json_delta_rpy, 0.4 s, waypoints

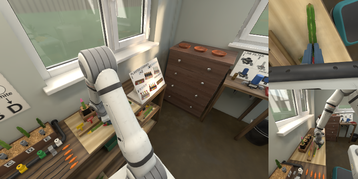R 481 -32 32, -5 -20 -98, -97 23 0, 4. Camera -7 100 730, 63 -45 -64, -59 -81 0

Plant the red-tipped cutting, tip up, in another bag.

{"arm": {"position": {"x": 13.5, "y": 1.7, "z": 76.5}, "rotation": {"roll": 13.1, "pitch": -16.6, "yaw": -19.4}, "grip": 0.00}}
